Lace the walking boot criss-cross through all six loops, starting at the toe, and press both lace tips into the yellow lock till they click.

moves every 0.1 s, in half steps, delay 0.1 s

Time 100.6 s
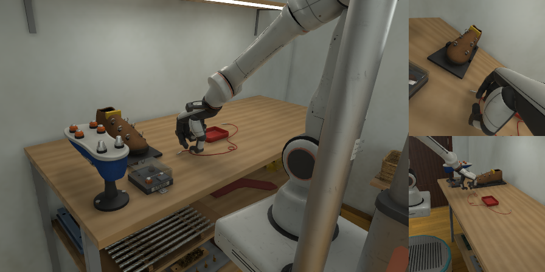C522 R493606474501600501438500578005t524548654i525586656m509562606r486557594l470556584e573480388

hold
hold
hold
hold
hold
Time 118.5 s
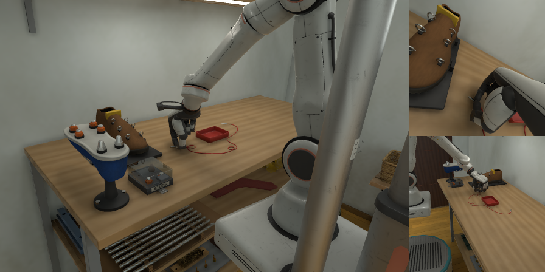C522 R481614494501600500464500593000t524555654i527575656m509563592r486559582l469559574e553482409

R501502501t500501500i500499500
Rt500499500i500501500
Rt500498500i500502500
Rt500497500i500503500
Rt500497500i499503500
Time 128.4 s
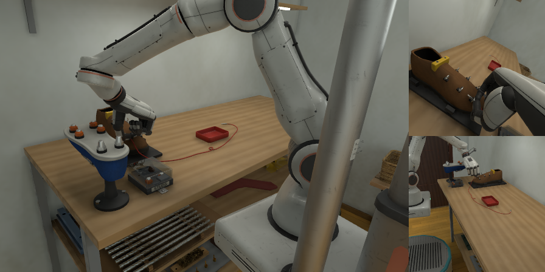C522 R443596469486598514565499576000t524558655i527575657m509562596r486559585l470558577e525492406

Rt500498500i499502500m500500503r500500503l501498504
Rt500496500i499504500m500497507l501498505
Ri499504500m500497506r500500503l500498504
Ri500503500m500499505r500500503l500500503
R501498501i500502500r500500503l500500502
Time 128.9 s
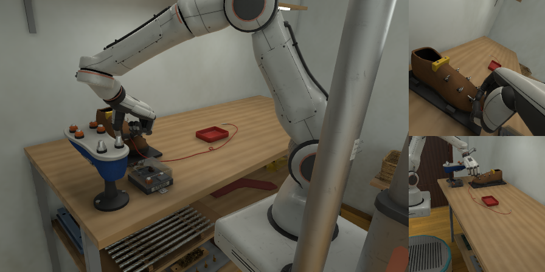C522 R442596469486598514565498576000t524554655i526579657m509559602r486559589l470555582e525492406

Rm499501502r499500503l500501502
Rm499502502
Rr500499502
Rm500501501l501500500
Rr500499501
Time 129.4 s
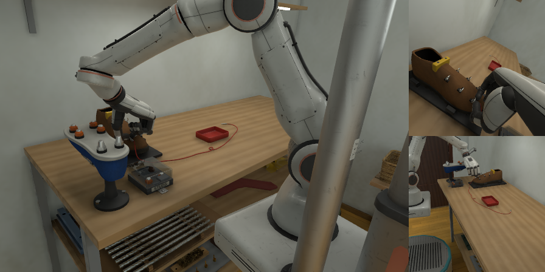C522 R442596469486598514565498576000t524554655i526581657m509562605r486558593l469556585e525492406

Ri499499500
Ri500499500
hold
hold
Ri500499500
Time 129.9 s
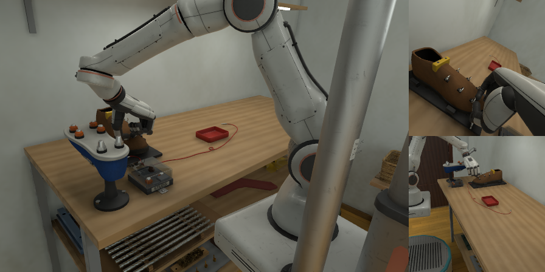C522 R442596469486598514565498576000t524554655i526581657m509561605r486557594l470556585e525492406

Ri500498500
hold
Ri500498499
hold
hold
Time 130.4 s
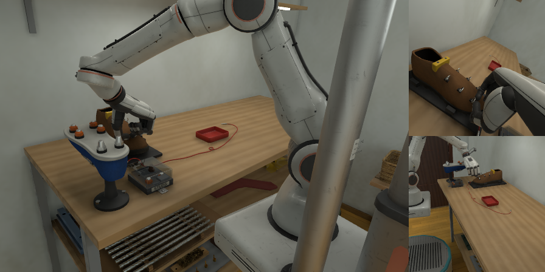C522 R442596469486598514565499576000t524554655i526580657m509561605r486557594l470556585e525492406

hold
hold
hold
hold
Rm499500500
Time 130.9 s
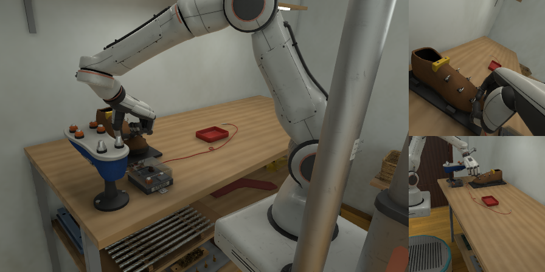C522 R442596469486598514565499576000t524554655i526580657m509561605r486557594l470556585e525492406

hold
hold
Ri501498499
hold
hold
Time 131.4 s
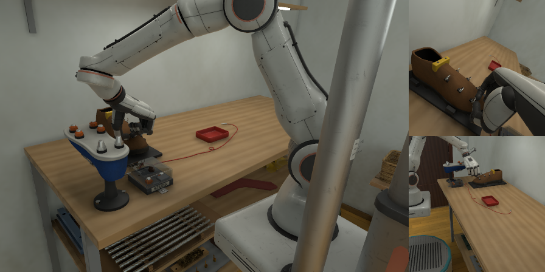C522 R442596469486598514565499576000t524554655i527580657m508561605r486557594l470556585e525492406

hold
hold
hold
Ri500499499
hold
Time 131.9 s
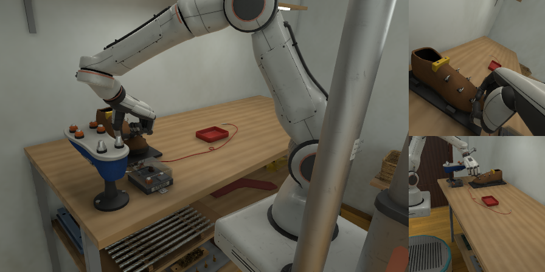C522 R442596469486598514565499576000t524554655i527580657m508561605r486557594l470556585e525492406

Ri499499499
hold
hold
Rm499500500
Ri500498500
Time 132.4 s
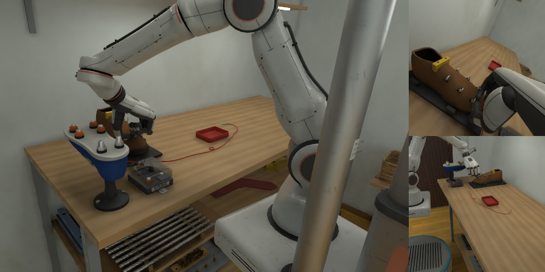C522 R442596469486598514565499576000t524554655i526580656m508561605r486557594l470556585e525492406

hold
Ri501498500m498501501
hold
Rm498500501
Ri501499499m498500500
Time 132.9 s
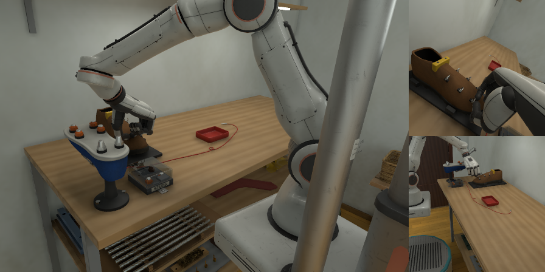C522 R442596469486598514565499576000t524554655i527580657m506562605r486557594l470556585e525492406

hold
Rm498500500
hold
Ri500498499
Rm499500500
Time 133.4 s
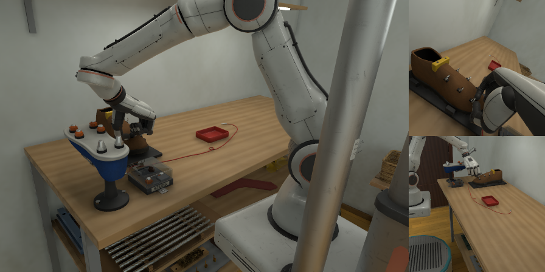C522 R442596469486598514565499576000t524554655i528580657m504561606r486557594l470556585e525492406

Rm498500500
hold
hold
Ri500498499m498501500
Ri501498499
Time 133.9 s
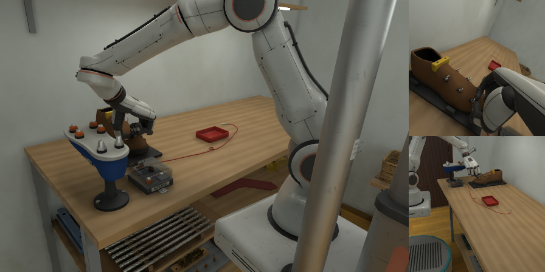C522 R443596469486598514565499576000t524554655i529580657m503561605r486557594l470556585e525492406

Rm498500500
Rm498500500
hold
hold
hold
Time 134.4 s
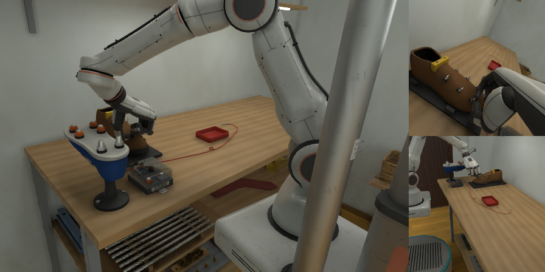C522 R443596469486598514565499576000t524554655i530580657m501561605r485557594l470556585e525492406

hold
hold
hold
hold
hold
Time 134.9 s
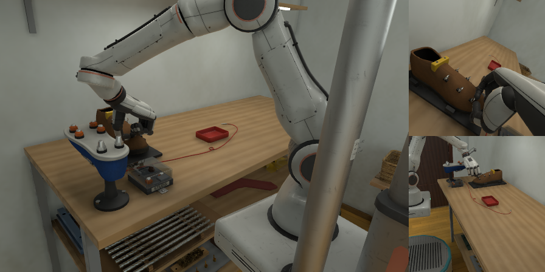C522 R443596469486598514565499576000t524554655i530580657m501561605r485557594l470556585e525492406

Rr499500500
hold
hold
hold
hold
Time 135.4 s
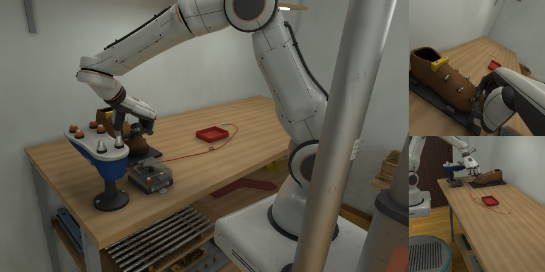C522 R443596469486598514565499576000t524554655i530580657m501561605r485557594l470556585e525492406

hold
hold
hold
hold
hold
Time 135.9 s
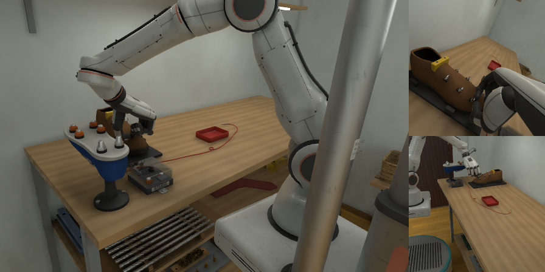C522 R443596469486598514565499576000t524554655i530580657m501561605r485557594l469556585e525492406

Rr499500500
hold
hold
hold
hold
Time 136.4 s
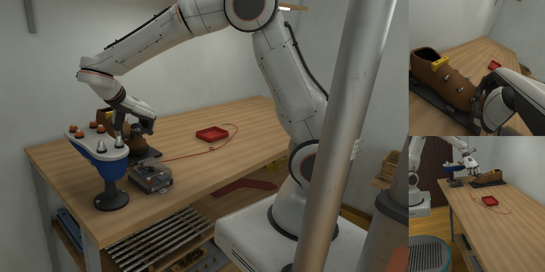C522 R443596469486598514565499576000t524554655i530580657m501561605r484557594l469556585e525492406

hold
hold
hold
Ri500498500
hold
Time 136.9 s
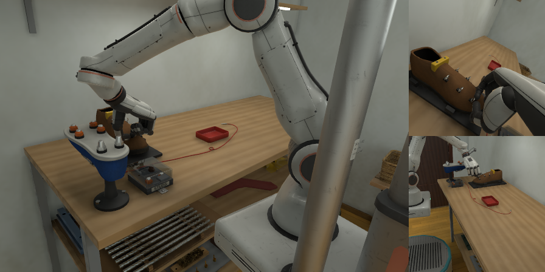C522 R443596469486598514565499576000t524554655i530580657m501561605r484557594l469556585e525492406

hold
hold
hold
Ri499498499
hold
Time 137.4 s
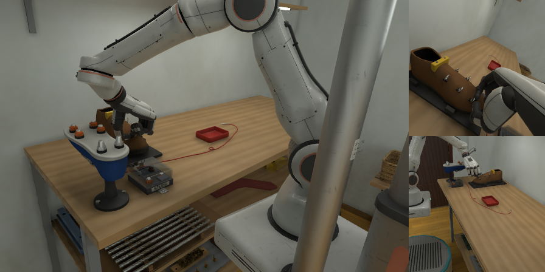C522 R443596469486598514565499576000t524554655i530580658m501561605r484557594l469556585e525492406

hold
hold
Ri500498498
hold
hold
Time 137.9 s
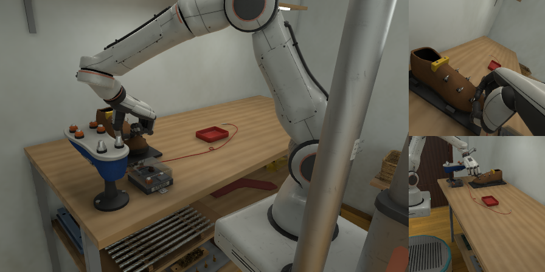C522 R443596469486598514565499576000t524554655i530580657m501561605r484557594l469556585e525492406

hold
hold
hold
hold
Ri500498499
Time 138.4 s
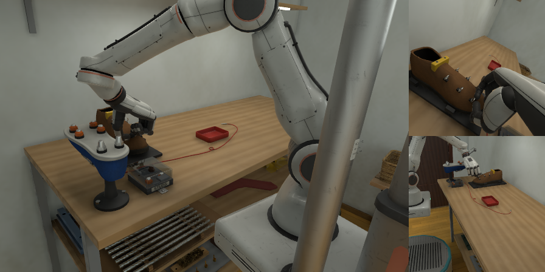C522 R443596469486598514565499576000t524554655i530580657m501561605r484557594l469556585e525492406

hold
hold
hold
hold
hold
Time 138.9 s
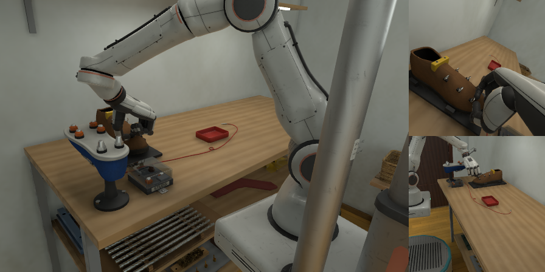C522 R443596469486598514565499576000t524554655i530580657m501561605r484557594l469556585e525492406

hold
hold
hold
hold
hold
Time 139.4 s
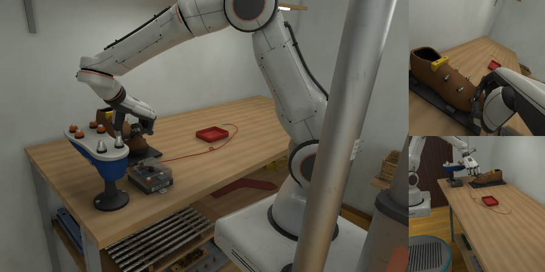C522 R443596469486598514565499576000t524554655i530580657m501561605r484557594l469556585e525492406

hold
Ri500497500
hold
hold
hold
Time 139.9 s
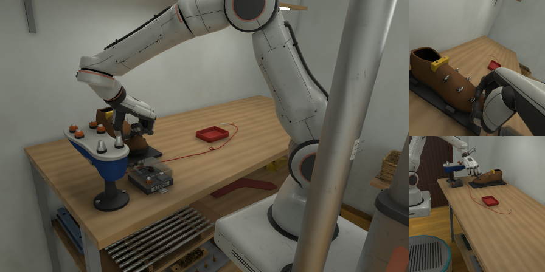C522 R443596469486598514565499576000t524554655i530580658m500561605r484557594l469556585e525492406

hold
Ri499498498
hold
hold
R501492499t500498500i499500499
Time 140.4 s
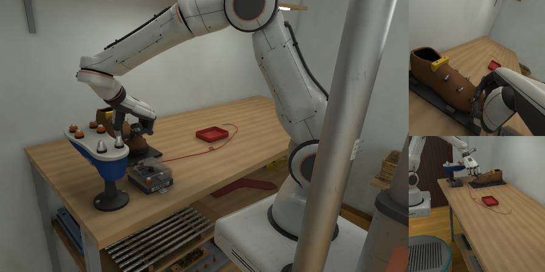C522 R443596469486598514565499576000t524554655i530580657m501561605r484557594l469556585e525492406

R507486496t500494500i498504499
R520474498497496500500i498505498
R534466504493492501500i500504499m499501501
R546456518490486504500i503501500
R555452531487482504500i504499500
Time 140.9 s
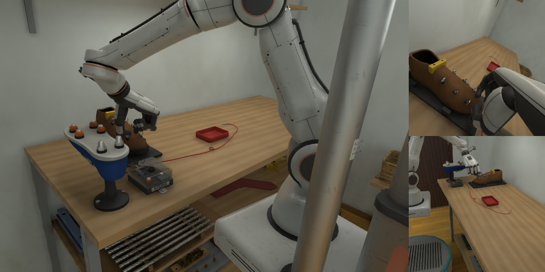C522 R447590469485598510562502579004t524548655i530586656m500561604r484557594l469556585e535487404

R563454543486482505500
R563464551484482503500i499500500
R563480564484482501500i497500500
R564496574487484498500i497500500
R567506580489484499500
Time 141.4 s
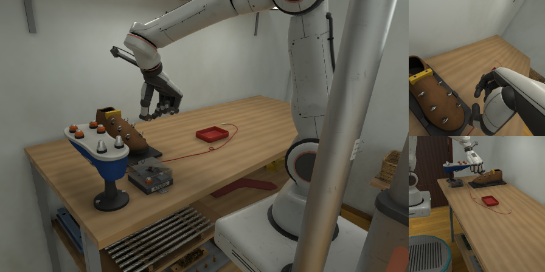C522 R464582482482598492546516587005t524547655i531586656m501562605r484557594l469556585e550483405

R567508583490484501500
R568508584493484501500
R567508583496482501500
R565510581499482501500
R566510578501482501500
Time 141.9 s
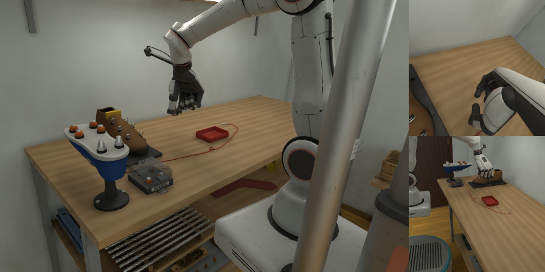C522 R482585504484597480531525592005t524547655i530586657m501561605r484557594l469556585e553483412

R567510580504482502500
R565508581506482503500
R565510581507480502500
R566510578511480501500
R566510575513482499500
